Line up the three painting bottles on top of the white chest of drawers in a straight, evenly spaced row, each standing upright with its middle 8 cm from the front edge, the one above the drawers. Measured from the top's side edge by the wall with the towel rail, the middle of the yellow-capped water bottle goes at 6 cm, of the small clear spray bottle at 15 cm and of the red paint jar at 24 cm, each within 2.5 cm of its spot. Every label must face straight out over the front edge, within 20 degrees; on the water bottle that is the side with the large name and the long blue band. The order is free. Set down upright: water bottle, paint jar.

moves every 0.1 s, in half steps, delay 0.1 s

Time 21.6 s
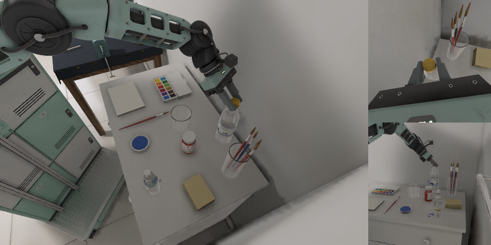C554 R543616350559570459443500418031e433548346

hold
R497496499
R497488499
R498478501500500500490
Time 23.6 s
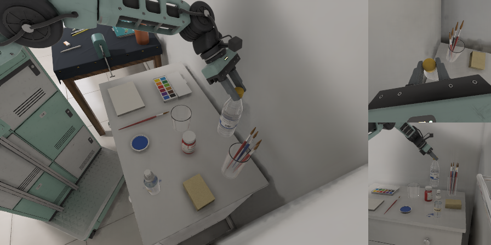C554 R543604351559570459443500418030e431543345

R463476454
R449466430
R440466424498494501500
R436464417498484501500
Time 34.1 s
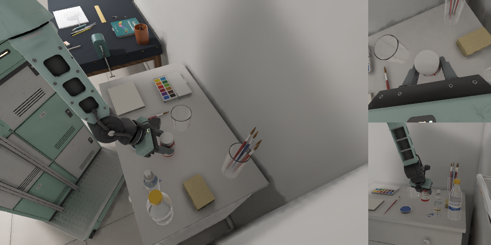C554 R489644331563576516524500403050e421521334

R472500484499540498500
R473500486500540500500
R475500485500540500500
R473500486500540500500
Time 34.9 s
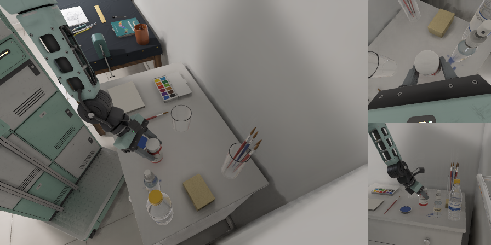C554 R479645324562576479467501405050e413523359

R472502489500540500500
R474504488498540501500
R475506489498540501500
R476508491500540500500
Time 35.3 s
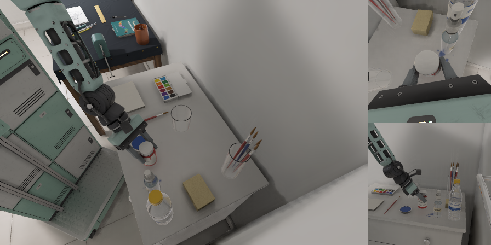C554 R473646322553576462442500419050e407529372

R479510492500538500500
R483512494500532500500
R486516497499526498500
R491522496499516498500
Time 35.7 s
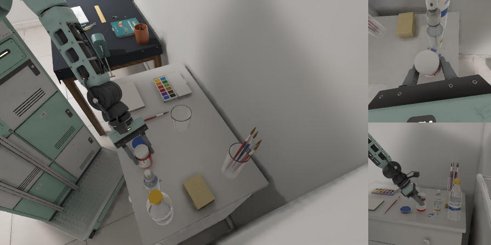C554 R470648320542576450423500436050e402539386

R495528499
R497524499
R498514501
R498506501
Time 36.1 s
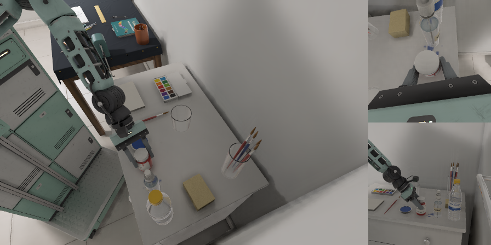C554 R469654320540575448420500440050e402547389

hold
hold
R498498501
hold
hold
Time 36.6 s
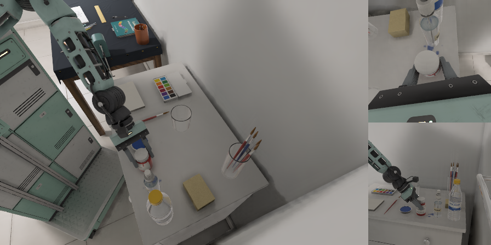C554 R469654320540575448420500440050e402547390

hold
R499498498500500500525
hold
hold
hold
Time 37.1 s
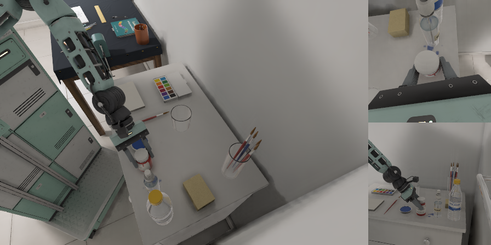C554 R469654320540575448420500440050e403547389

hold
hold
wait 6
Re502496496
Re502496496
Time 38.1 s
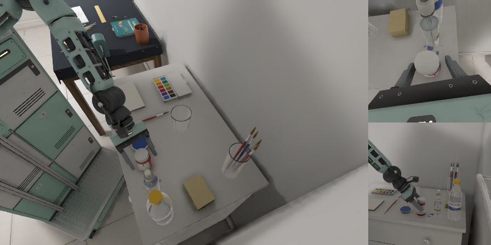C554 R469654320540575448420500440075e402547389

hold
hold
R498500501e501498495
Re501498497
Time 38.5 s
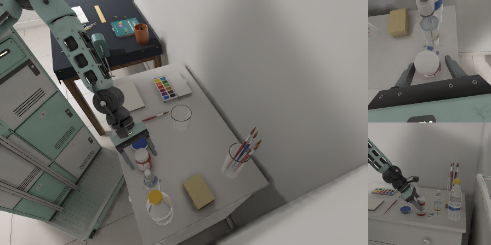C554 R469654320540576448420500440075e403546389

hold
Re502496496
Re503494493
Re505494492
Re505492492
R494488506e499478491
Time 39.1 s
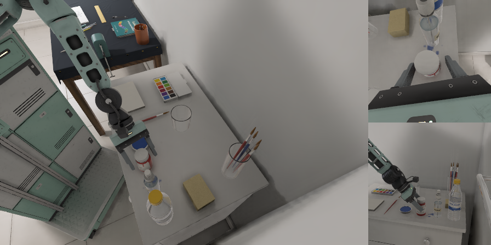C554 R469654320540576448420500440075e403546389

R487470517e488452484
R476442531e472418473
R467414543e455386460
R464392552e440366447
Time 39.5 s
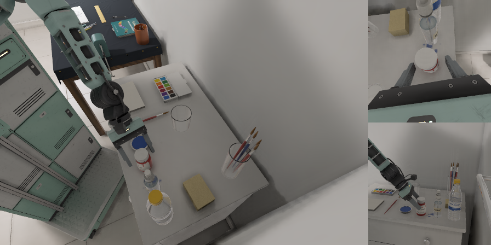C554 R466650322538576448420499440075e401541387

R466394553e438378444
R466418541e447410450
R472428535e453428453
R479452524e469454467
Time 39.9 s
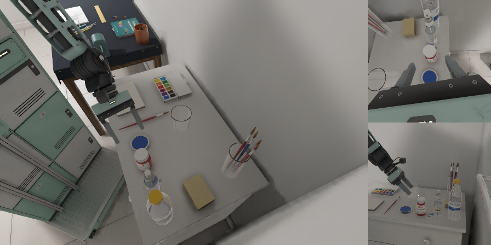C554 R459629333540575448420501440075e389517377

R488476512e485480483
Re498496497
hold
hold
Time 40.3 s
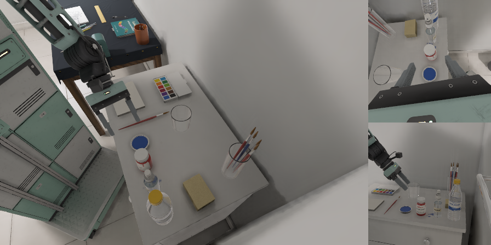C554 R457625335540575448420500440075e385511372

hold
hold
R500500500
hold
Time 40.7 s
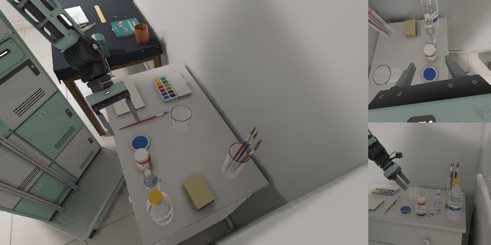C554 R457625335540575448420500440075e385511372

hold
hold
hold
hold
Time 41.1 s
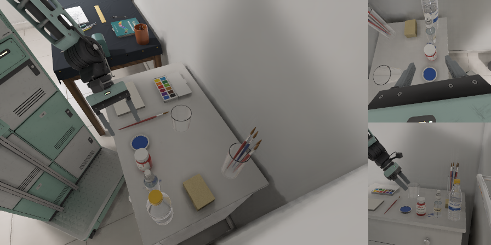C554 R457625335540575448420500440075e385511372

done
